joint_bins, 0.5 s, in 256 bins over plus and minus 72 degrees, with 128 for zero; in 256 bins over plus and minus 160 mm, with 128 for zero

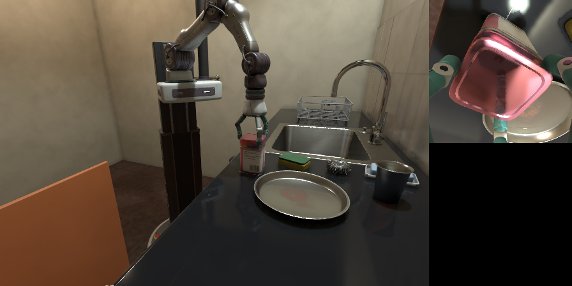R joints -22 58 91 31 -24, 444 156 121, 1 0 -100, 70 72 1, 83, tips 0 -47 123, 42 24 123, -42 24 123. Torso joints 804. Camera 1025 -186 328, -89 31 -32, 34 94 -3

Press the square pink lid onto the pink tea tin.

128 131 128 125 128 145 128 128 128 128 128 128 129 129 128 128
